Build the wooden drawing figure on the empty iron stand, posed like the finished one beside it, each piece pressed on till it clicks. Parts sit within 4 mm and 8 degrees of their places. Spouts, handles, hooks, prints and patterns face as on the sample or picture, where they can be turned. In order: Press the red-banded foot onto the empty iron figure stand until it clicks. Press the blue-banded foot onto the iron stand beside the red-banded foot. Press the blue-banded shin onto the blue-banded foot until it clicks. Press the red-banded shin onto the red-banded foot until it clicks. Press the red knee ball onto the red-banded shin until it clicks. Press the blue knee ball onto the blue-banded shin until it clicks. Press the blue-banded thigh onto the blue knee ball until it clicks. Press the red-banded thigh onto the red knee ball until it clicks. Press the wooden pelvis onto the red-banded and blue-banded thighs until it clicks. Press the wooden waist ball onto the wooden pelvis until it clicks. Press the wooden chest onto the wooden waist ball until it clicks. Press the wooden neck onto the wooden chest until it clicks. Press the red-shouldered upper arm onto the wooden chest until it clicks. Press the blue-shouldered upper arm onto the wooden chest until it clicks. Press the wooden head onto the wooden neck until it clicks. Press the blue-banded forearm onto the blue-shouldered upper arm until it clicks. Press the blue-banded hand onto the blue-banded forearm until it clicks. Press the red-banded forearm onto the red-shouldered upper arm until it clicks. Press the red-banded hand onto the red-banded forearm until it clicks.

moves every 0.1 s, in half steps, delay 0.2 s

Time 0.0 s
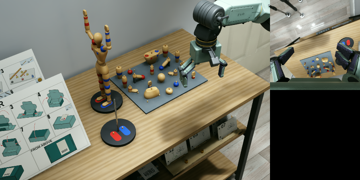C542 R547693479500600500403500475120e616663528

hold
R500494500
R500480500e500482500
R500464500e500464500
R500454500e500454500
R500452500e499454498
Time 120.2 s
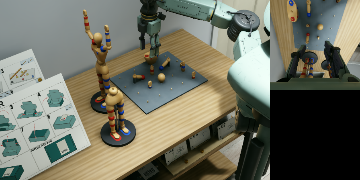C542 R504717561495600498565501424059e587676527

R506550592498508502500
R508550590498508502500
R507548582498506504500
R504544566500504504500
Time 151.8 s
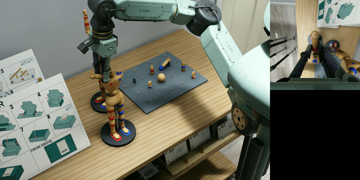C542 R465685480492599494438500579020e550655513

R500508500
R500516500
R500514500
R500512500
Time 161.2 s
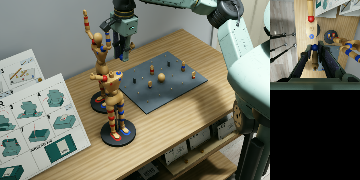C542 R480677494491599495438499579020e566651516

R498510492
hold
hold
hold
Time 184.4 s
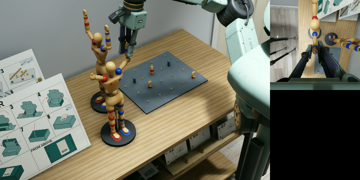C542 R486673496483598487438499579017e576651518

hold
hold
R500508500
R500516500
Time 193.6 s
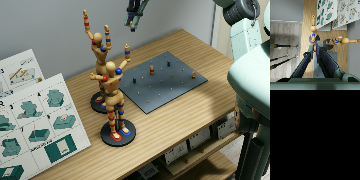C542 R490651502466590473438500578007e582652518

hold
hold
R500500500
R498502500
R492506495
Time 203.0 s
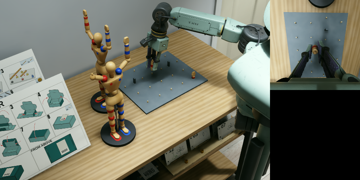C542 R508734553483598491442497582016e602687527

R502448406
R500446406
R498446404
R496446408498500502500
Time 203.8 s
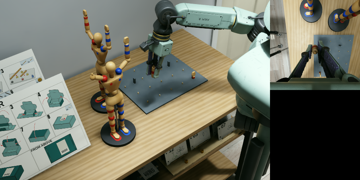C542 R508709512482598490442497582016e606672523

R485428421496498502500
R481426425
R474422431
R464422436498498502500e437464494
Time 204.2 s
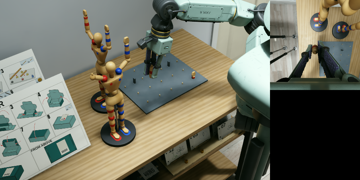C542 R505694494481597489442498581016e600662521

R454424443e420478499
R443428451498498502500e411472493
R427434458498498500500e395478490
R416446467498498500500e393480483
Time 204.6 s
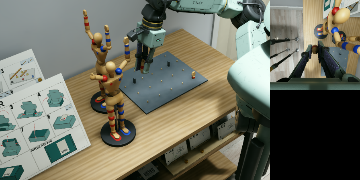C542 R495677481480597488441498580016e584654520

R406458478500498498500
R401470488500498498500
R403482492502498500500e398504470
R414494497502498500500e408516476
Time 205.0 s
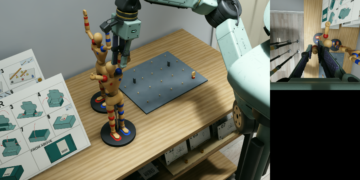C542 R475667476483598486439500579016e560649513

R430506500
R452512503502500500500
R474514504
R488508503500500500500
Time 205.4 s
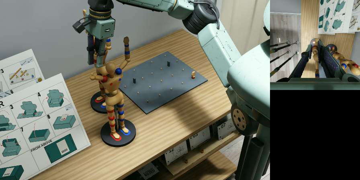C542 R460667475484598487438500579016e545650508

hold
hold
R496508496
R492516493502500498500
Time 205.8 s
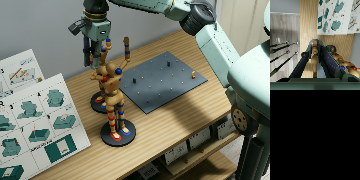C542 R459668475484598487438500579016e544651508

R492518493
R496516496
R500512500
R500510502
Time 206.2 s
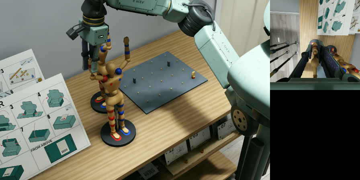C542 R457671474485598488438500579016e543652508

R500508500
R500508500
R500506500
hold
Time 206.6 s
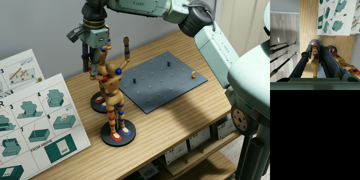C542 R457673474485598488438500579016e543653509

hold
R500500500
R500502500
R500508500
R500514500
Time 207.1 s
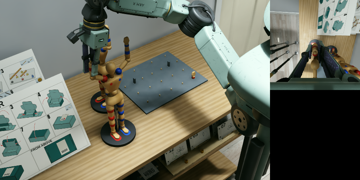C542 R457674474485598488438500579016e543653509

R500514502
R500516502
hold
R502512504
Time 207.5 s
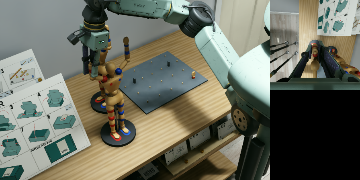C542 R457675473484598488438500578016e543654509

R502506504
R502500504
hold
R502500502
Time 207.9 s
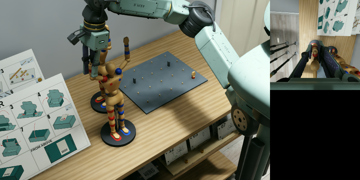C542 R457674474484598488438500579016e543654509

hold
hold
R500500502500500498510
hold
hold
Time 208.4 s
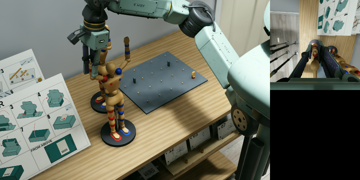C542 R457674474485598487438501579018e543654509

R500500498
R500498498
R500480500500500502500
R502460502500500504500
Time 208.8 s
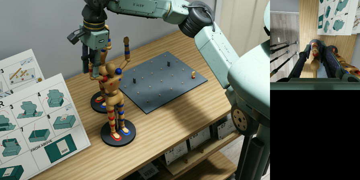C542 R457674474485598488438501579027e543653509

R508440505499498508500
R517428513495498512500
R534422528491498519500
R551428541489496523500
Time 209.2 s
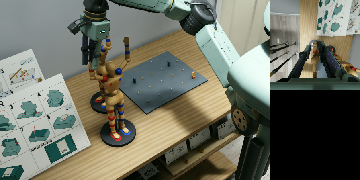C542 R459662475480597486438498578027e546649508

R565446552491496521500
R576466559495498516500
R580486563497500510500
R582500565496502504500
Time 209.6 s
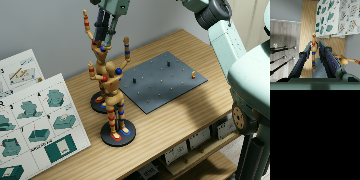C542 R473650486465591480437493577027e562651515

R582514565
R580524563
R580532563500502496500e577532515
R578538563e585524507
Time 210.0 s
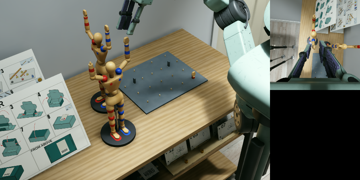C542 R491652500462590479438492578027e579658522

R574546560500502496500e590518500
R568554558502502496500e586520497
R564562556502502496500e584522491
R559568552500502498500e579526487
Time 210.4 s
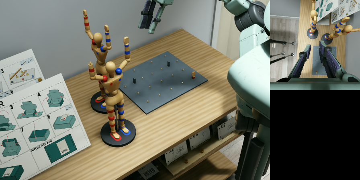C542 R508662514464591480439493579027e599664522

R553574551500502498500e569536490
R549580551500502498500e567530486
R545582547e559534486
R543586543e550548491
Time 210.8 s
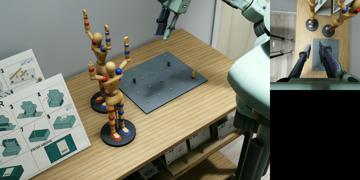C542 R519678525465591480440494580027e615671520

R539586544498502500500
R539588546
R541588546
R541588548498502500500
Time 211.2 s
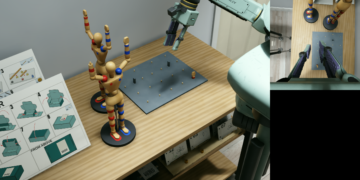C542 R530699536464591479441495580027e625683518

R541584550
R543580549498500500500
R545580553498500500500
R548578555498502498500
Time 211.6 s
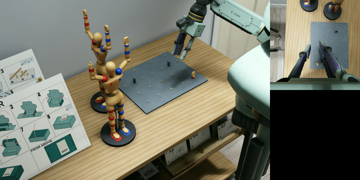C542 R538716545464590478441496581027e631696515

R550574555498502498500
R549568553498502500500
R543562547498500500500
R534554538498500498500
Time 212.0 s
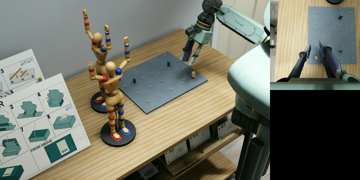C542 R549732558463590476442498581027e633705513

R524544527
R513532515
R504516506
R502504502
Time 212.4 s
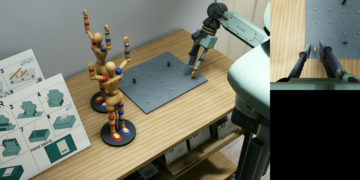C542 R554742564464590474442500581027e633709513

R500500500
hold
R500502500500500500496
R500514500
R500530502500502498500
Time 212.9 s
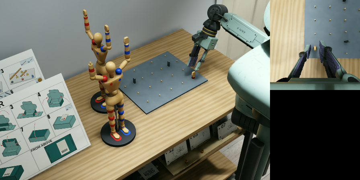C542 R554743564464590475442500581025e633709513

R500540502
R500542500
R500534500
R500524500
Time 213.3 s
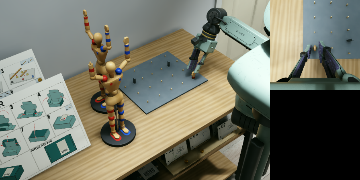C542 R554750564464590475443500582023e633713512

R500512500
hold
hold
R500500500500500500477
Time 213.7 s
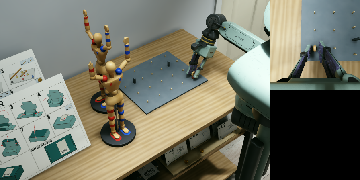C542 R554754564464590475443500582023e633714511

hold
hold
hold
hold
hold
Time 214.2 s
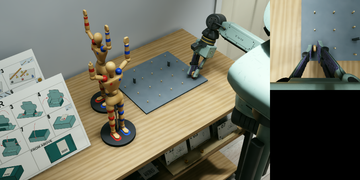C542 R554754564464590475443500582008e633714511

hold
hold
R500496500
R500480500
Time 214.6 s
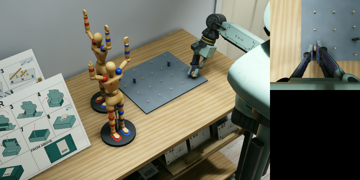C542 R554754564464590475443500582007e633714511

R498462498
R491444491
R483430479500500498500
R467426460502500498500
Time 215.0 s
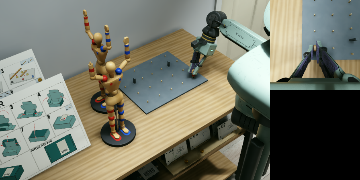C542 R554748564464590475443500582007e633711512

R454432445502500498500
R446438433502500498500
R446446429
R445450427500500502500
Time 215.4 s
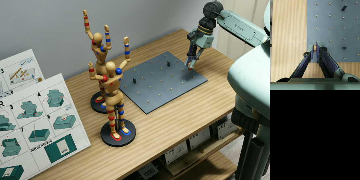C542 R546733554466591477443500582007e633703514

R445450425500500502500
R445450425
R447450425500500500500
R449448425
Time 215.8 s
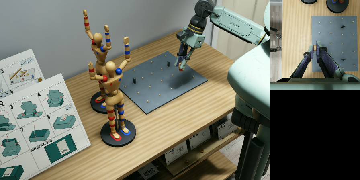C542 R534722538466592478443499582007e630697516

R451444425
R455440427
R457438429
R460434430
